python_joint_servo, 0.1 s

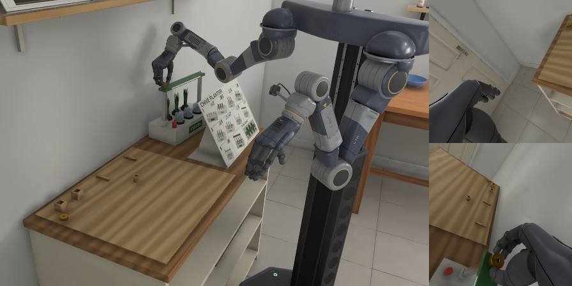R joints 89 62 -16 47 53 -105 -82, 256 -695 280, 0 0 -100, 96 28 0, 20, tips 15 28 124, 24 65 125, 6 63 125, -10 42 59, -22 41 54. L joints -13 26 1 126 -8 -115 5, 429 146 325, 0 0 -100, -100 0 0, 96, tips 15 12 123, 21 -106 124, 4 -106 125, -13 -107 122, -28 -104 102. Torso joints 777. Base. Camera 1089 778 835, -54 -71 -45, -81 59 5
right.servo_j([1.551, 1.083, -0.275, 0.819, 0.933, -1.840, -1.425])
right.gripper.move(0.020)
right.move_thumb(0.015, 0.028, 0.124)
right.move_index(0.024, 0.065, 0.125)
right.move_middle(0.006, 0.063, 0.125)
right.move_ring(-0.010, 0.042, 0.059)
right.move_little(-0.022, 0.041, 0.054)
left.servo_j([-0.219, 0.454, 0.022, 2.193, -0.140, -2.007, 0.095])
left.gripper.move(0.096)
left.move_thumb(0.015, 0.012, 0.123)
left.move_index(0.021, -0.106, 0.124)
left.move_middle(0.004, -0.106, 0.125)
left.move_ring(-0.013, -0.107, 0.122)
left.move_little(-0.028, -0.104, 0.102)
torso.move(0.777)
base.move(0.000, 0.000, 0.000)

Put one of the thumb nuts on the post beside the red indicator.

right.servo_j([1.551, 1.079, -0.275, 0.824, 0.932, -1.839, -1.424])
right.gripper.move(0.005)
right.move_thumb(0.016, 0.034, 0.123)
right.move_index(0.023, 0.060, 0.124)
right.move_middle(0.006, 0.061, 0.124)
right.move_little(-0.021, 0.041, 0.054)
